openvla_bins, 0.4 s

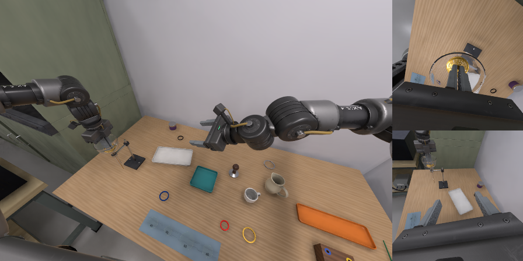R 9 9 488, -70 1 71, 43 -79 44, 80. L -423 74 631, 1 75 66, 16 -66 74, 4. Head 9 41. Camera 712, 0 -75 -66

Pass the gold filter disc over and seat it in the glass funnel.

128 128 128 128 128 128 185 128 130 130 126 127 129 1 128 128
